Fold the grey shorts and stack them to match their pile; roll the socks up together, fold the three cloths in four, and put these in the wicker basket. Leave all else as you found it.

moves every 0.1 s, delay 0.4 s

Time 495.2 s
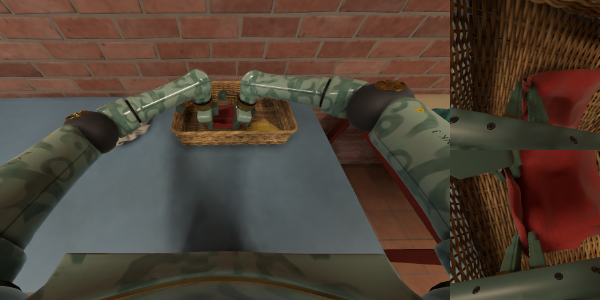C556 R511618366480597514501486599013e571547309 L485619366510599513501487599014e428561307 E500556

L500500500
hold
hold
hold
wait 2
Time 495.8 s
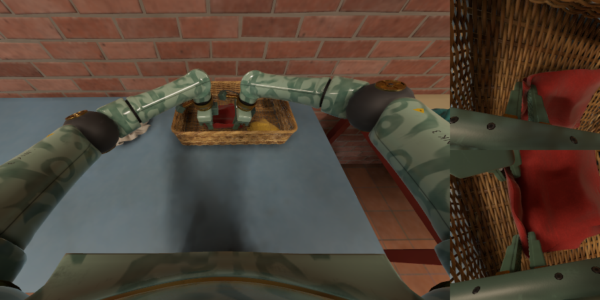C556 R511619366480597514501486599013e571547309 L485619366510599513501487599011e428561307 E500556

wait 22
R500499500500500500512 L500499499500500500514
hold
hold
hold
R500500499500500500513 L500499500500500500513
hold
hold
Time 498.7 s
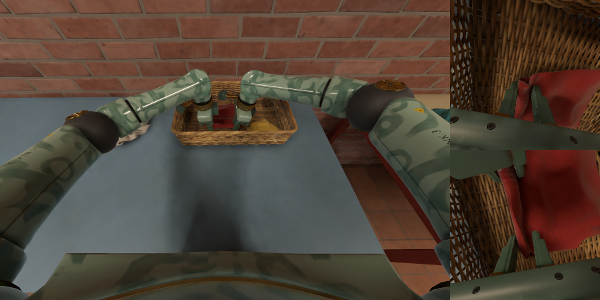C556 R511618366480597514501486599025e571547309 L485619365510599513501487599025e428561307 E500556

L500500499
hold
hold
hold
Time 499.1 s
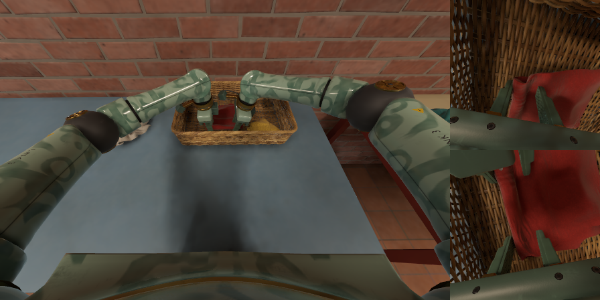C556 R511619366480597513501486599038e571547309 L485619365510599513501487599038e428561308 E500556

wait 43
R500499500500500500512 L500499500500500500512
hold
R500499499
hold
hold
hold
hold
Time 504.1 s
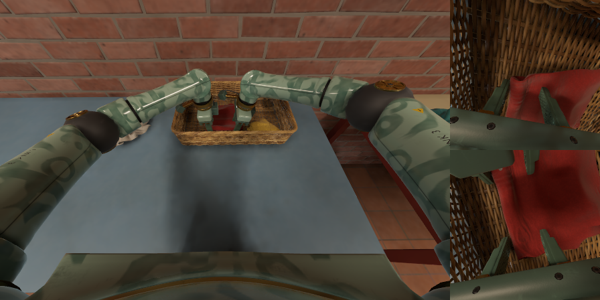C556 R511618366480597513501486599050e571547309 L485619366510599513501487599050e428561307 E500556

hold
R500487499 L500488498
R500476498 L500476497
R501473496 L499473496
R501478493 L498477494
R503479493 L498480493
R503479492 L497479492
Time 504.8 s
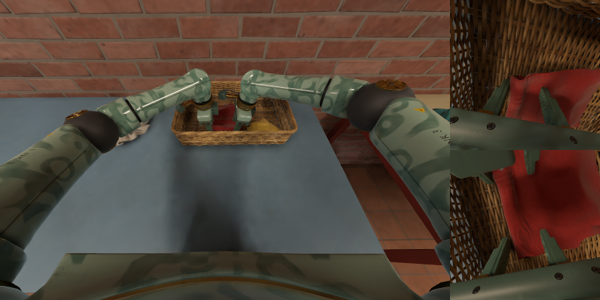C556 R511615366480597514501486599050e573544309 L485615365510599513501487599050e427559308 E500556

R504477491 L496477491
R505474491 L495474490
R507472491 L494471490
R508470490 L493469490
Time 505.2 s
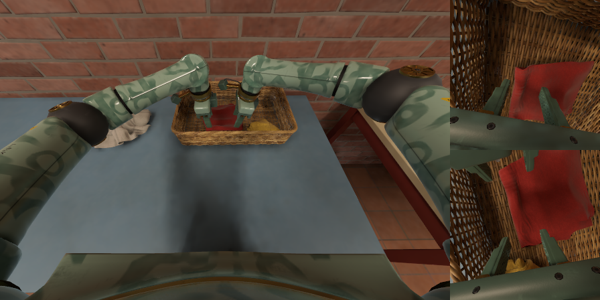C556 R512605363480597514501486599050e577539308 L484606363510599513500487599050e423555309 E500556

R510467489e513477495 L491468489500501500500
R510467489 L490468489
R506479493 L494479493
hold
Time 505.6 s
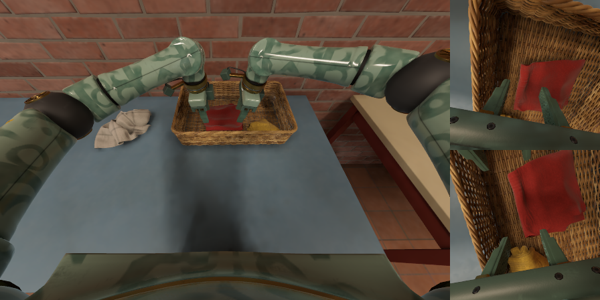C556 R514594360479597514501486599050e582532307 L482594359510599513500487599050e417548309 E500556

hold
R500500500 L500500500
R503499497500501500503 L497498497500499500504
R517495490498505499500 L485494490498495499500
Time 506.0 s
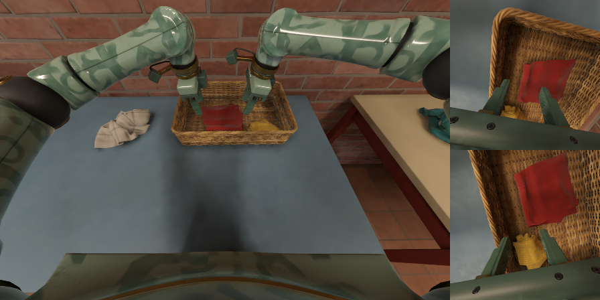C556 R517583356479597514501486599050e586525305 L479584356510599514501486599050e414543309 E500556

R532491483495509499504 L471491483496490497506
R539489479494511499500 L464489478495488496500
R540489477493511499503 L463489477494488496503
R539489478493511499500 L464489478494488496500
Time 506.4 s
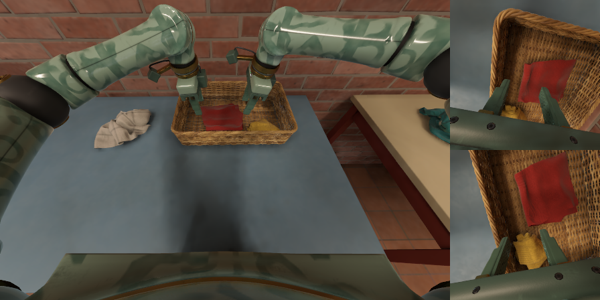C556 R518583356479597513501486599053e587525305 L478584355510599513501487599051e413543308 E500556

R537490480494511499500 L466490479494489496500
R523494487496507499500 L478493486496493497500
R508498495
R502500499499500500500
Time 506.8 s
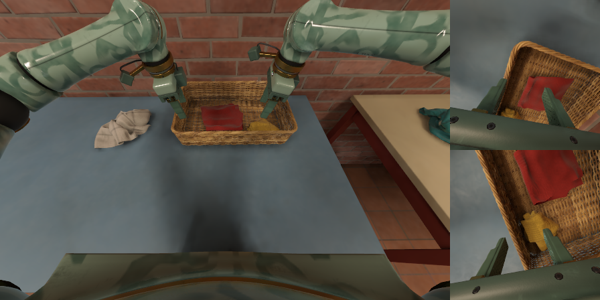C556 R533579348482598509516494599060e599521298 L465580347514599509484494599060e398540302 E500556

R501500500
hold
hold
B500504500
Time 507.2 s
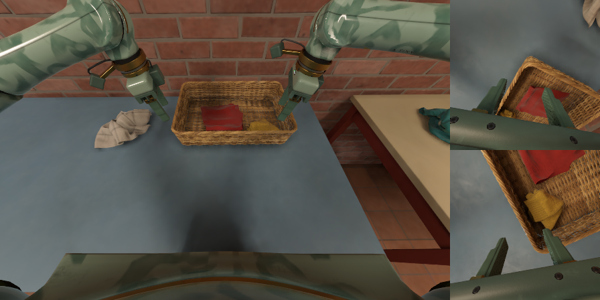C556 R543577342483598505526500597060e607520293 L455577342517598505474499596060e389538296 E500556

B500511500
B500519500
B500526501
B500533501
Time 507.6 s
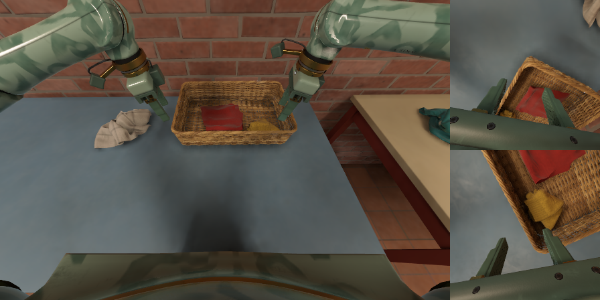C556 R543577342483598505526500597060e607520292 L455577342517598505474500596060e389538296 E500556

B500540500
B500546500
B500551501
B500555501
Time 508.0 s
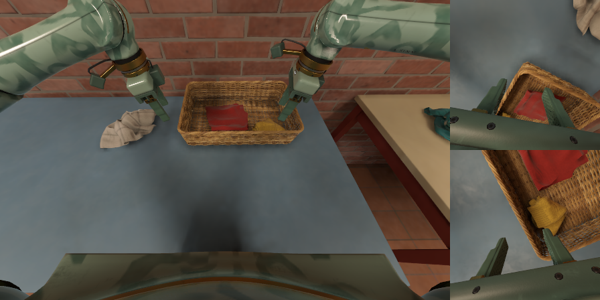C556 R543577342483598505526500597060e606520292 L455577342517598505474500596060e389538296 E500556

B500559501
B500562501
B499563501
B499563501
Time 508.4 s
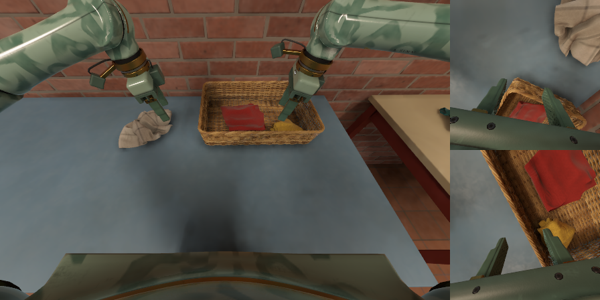C556 R543577342483598505526500597060e607520292 L455577342517598505474500596060e389538296 E500556

B500563501
B500561501
B500559501
B500557501
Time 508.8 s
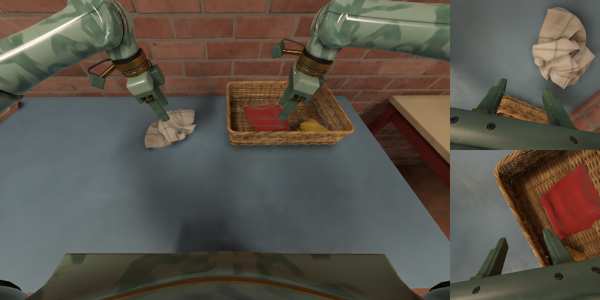C556 R543577342483598504526500597060e607520292 L455577342517598505474500596060e390538296 E500556

B500551501
B500546501
B500540501
B500535501
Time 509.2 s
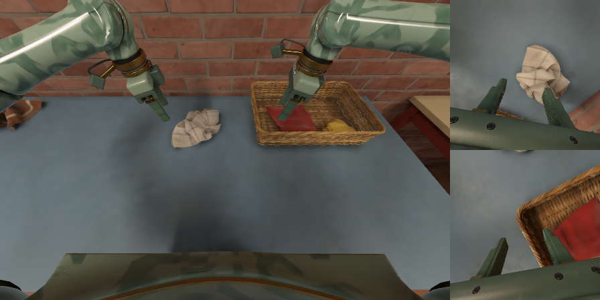C556 R543577342483598504526500597060e606520292 L455577342517598505474500596060e389538296 E500556

B500527501
B500519500
B500512500
hold
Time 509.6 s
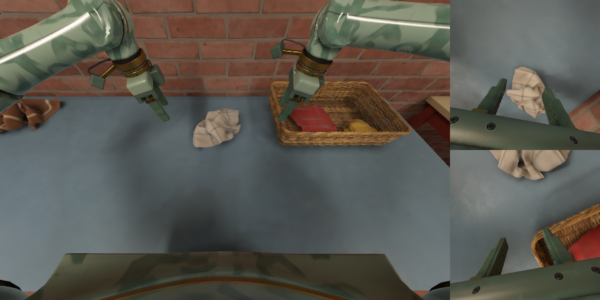C556 R543577342483598504526500597060e607520292 L455577342517598505474500596060e389538296 E500556

hold
hold
hold
hold
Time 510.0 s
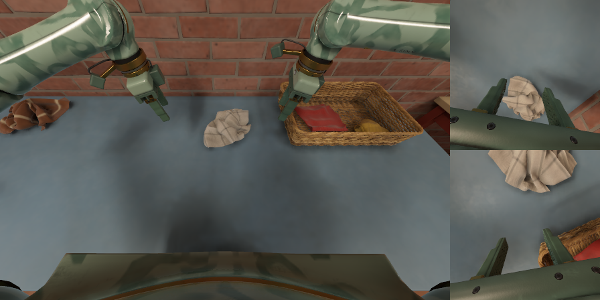C556 R543577342483598504526500597060e607520292 L455577342517598505474500596060e389538296 E500556

R499501501
R495508511502497497500
R491515521503493495503
R488520524504492494500
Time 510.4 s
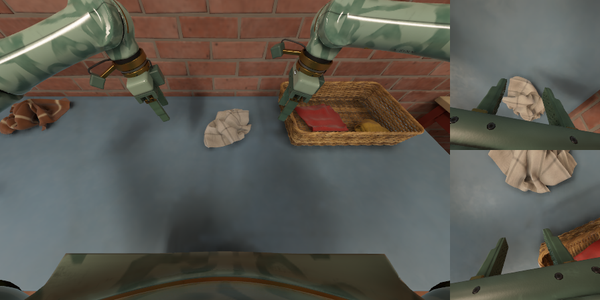C556 R543577342483598505526500597060e607520292 L455577342517598505474500596060e389538296 E500556

R488522523504492494500
R489523521505492494500
R490524519505492493500
R489525516505492493500
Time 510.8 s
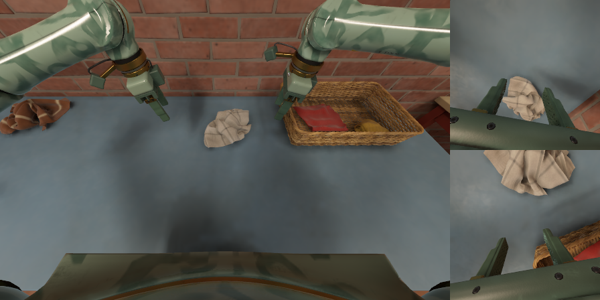C556 R541580347487599506521497598061e602521296 L455577342517598505474500596060e389538296 E500556

R488526514504493494500
R488527511503495497500
R488529509
R489531507
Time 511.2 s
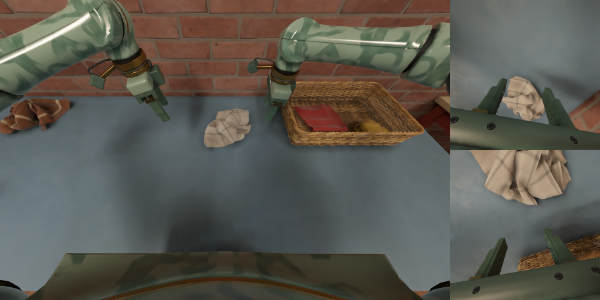C556 R536590356495599510509490599063e592527303 L455577342517598505474500596060e389538296 E500556

R489530505
R493519502
R497506500
hold
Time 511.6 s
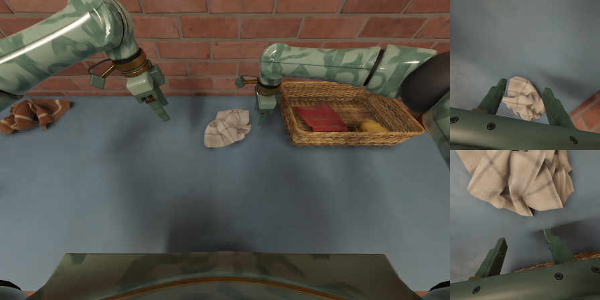C556 R532603362500599514501486599063e584534307 L455577342517598505474500596060e389538296 E500556

hold
R498504500500502500500
R496509501499504500497
R496513501498505501500
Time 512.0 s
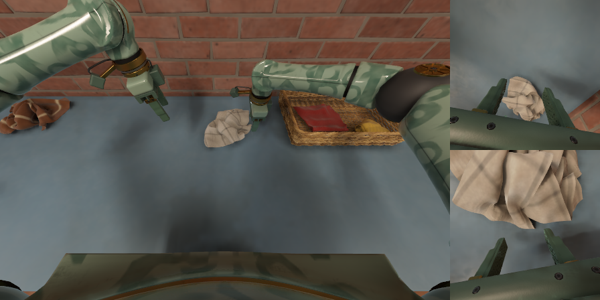C556 R529611363500599514501486599063e580540308 L455577342517598505474500596060e389538296 E500556

R498515500499505501500e493506501
R499517500
R500517499
R500511499
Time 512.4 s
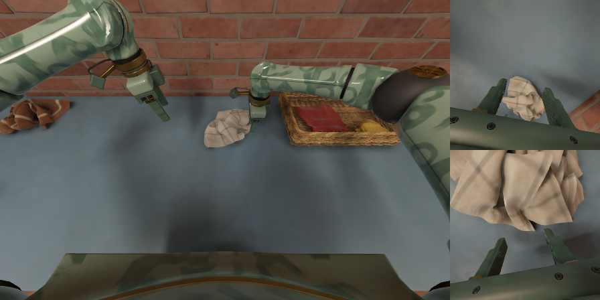C556 R528613364500599513504487599060e578541308 L455577342517598505474500596060e389538296 E500556

hold
hold
hold
hold
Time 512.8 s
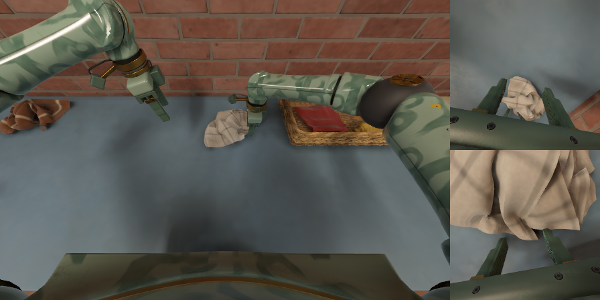C556 R527621364500599512508488599060e576545308 L455577342517598505474500596060e389538296 E500556

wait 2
R500500501500500500492
R501500502500500500483
R500500502
R500499502500500500490
R500499501500500500490
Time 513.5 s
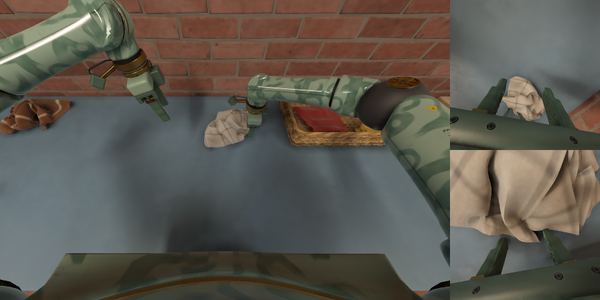C556 R527622364500599512508488599060e576545308 L455577342517598505474500596060e389538296 E500556

R500500501500500500490
R500500502500500500490
R500500502500500500492
R500500502
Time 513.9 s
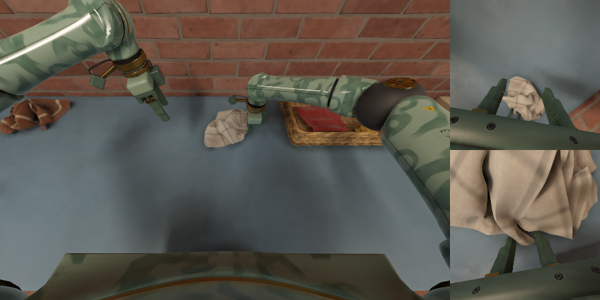C556 R527622365500599512508488599033e575546308 L455577342517598505474500596060e389538296 E500556

R500500502500500500493
R501500502
R501499502500500500495
R500499502
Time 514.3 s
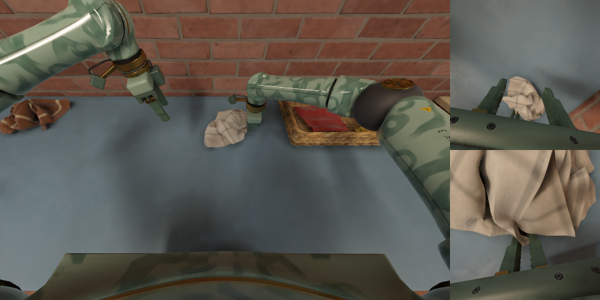C556 R527622366500599512508488599015e574546308 L455577342517598505474500596060e389538296 E500556

R500500502
hold
hold
hold
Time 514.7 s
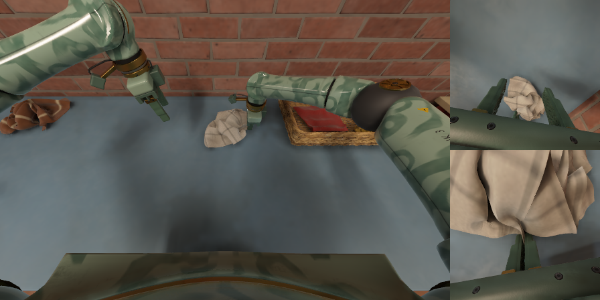C556 R527622367500599512508488599003e573546309 L455577342517598505474500596060e389538296 E500556

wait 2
R501488499
R502478498
R502473496
R503475495
R504475493499501502500
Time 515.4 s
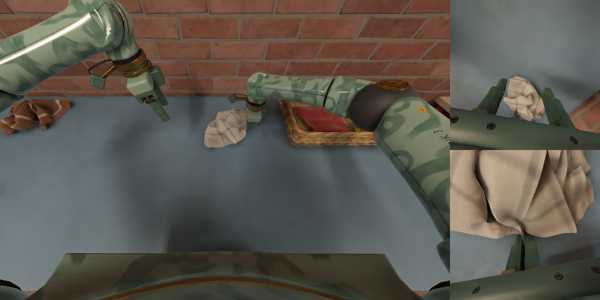C556 R527622368500599512508488599003e573547309 L455577342517598505474500596060e389538296 E500556

R505475491497503504500
R508476487496503504500
R509476485496503504500e520483494
R510476483496503505500
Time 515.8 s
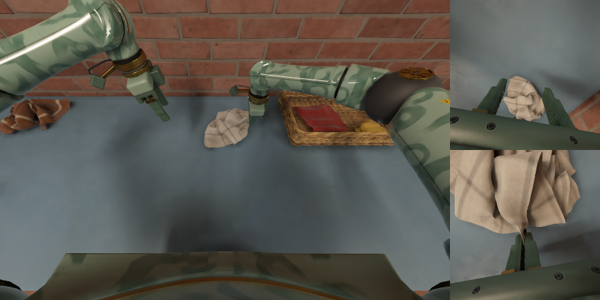C556 R528612366500599512508488599003e577541308 L455577342517598505474500596060e389538296 E500556

R511479481496503505500
R512483480496503505500
R512487480496504505500
R513490480497504503500
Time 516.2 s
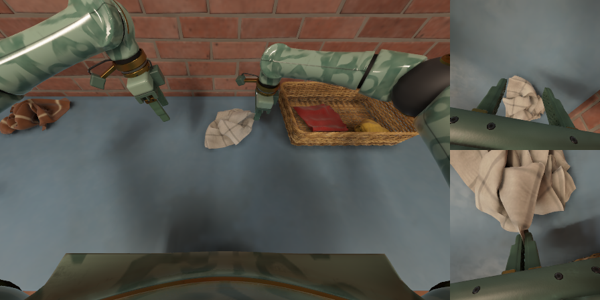C556 R531601361494599508513492599002e585534306 L455577342517598505474500596060e389538296 E500556

R513493479499504502500
R514494476500504502500
R515495475500505502500
R515495474500505502500
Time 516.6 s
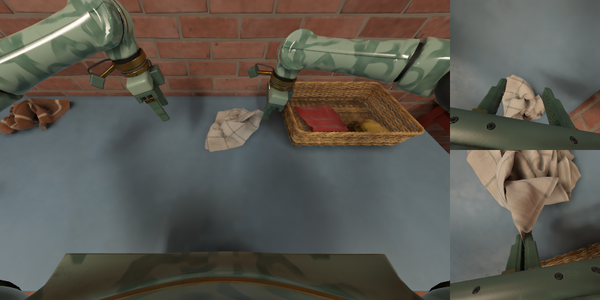C556 R536594353487599504518499598002e595530302 L455577342517598505474500596060e389538296 E500556

R516496473500505501500
R516497472500504501500
R516497472500504502500
R516498473500505502500
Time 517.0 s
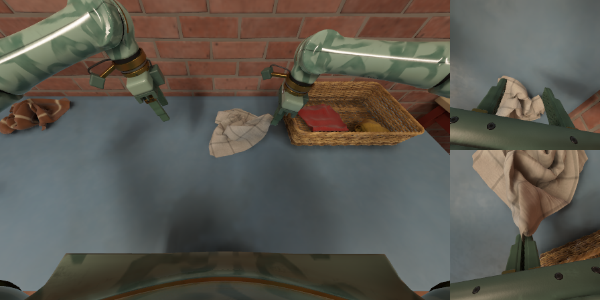C556 R543591342484599505526499597002e608528292 L455577342517598505474500596060e389538296 E500556

R516499473499505502500
R515499474499503501500
R515500475500502501500
R515502475500502501500
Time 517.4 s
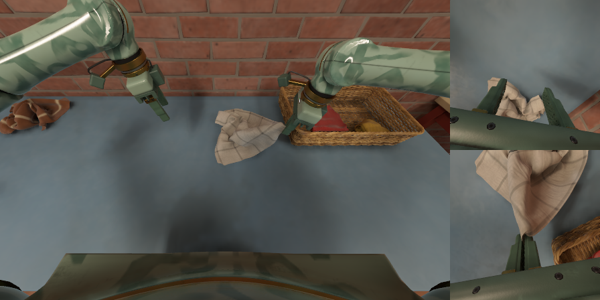C556 R549590330481598507532499595002e619528282 L455577342517598505474500596060e389538296 E500556

R516503474500502501500
R516504474500502501500
R515505475500502501500
R515506475500502501500
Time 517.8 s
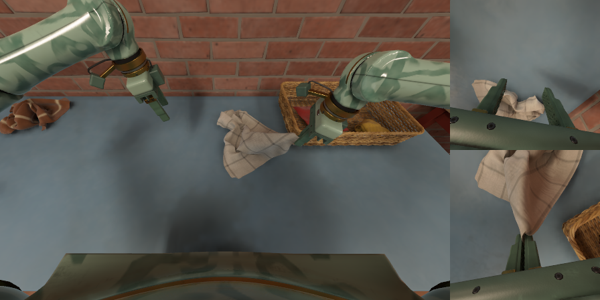C556 R555590320480598508536500593002e625529274 L455577342517598505474500596060e389538296 E500556

R515507475500502501500
R515508475500502501500
R515509475500502501500
R515510474500502501500
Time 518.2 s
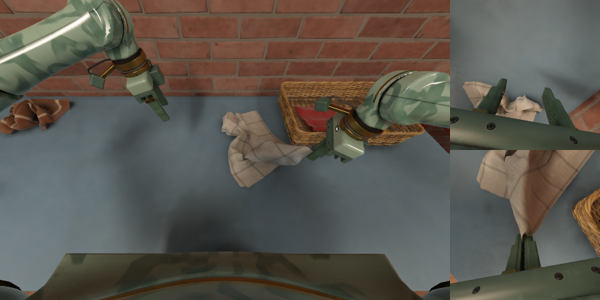C556 R562592309478597509539500592002e631532261 L455577342517598505474500596060e389538296 E500556

R515510477
R510507486500501500500
R503502496
hold
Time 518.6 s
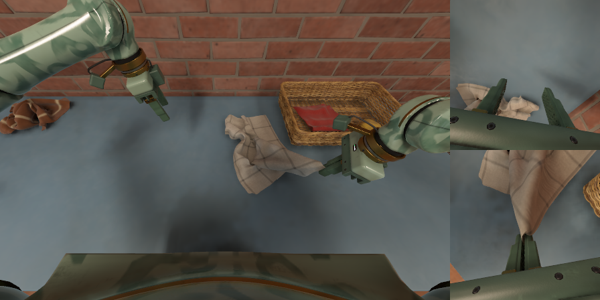C556 R568595298477597511542500591002e636535246 L455577342517598505474500596060e389538296 E500556

hold
hold
hold
hold
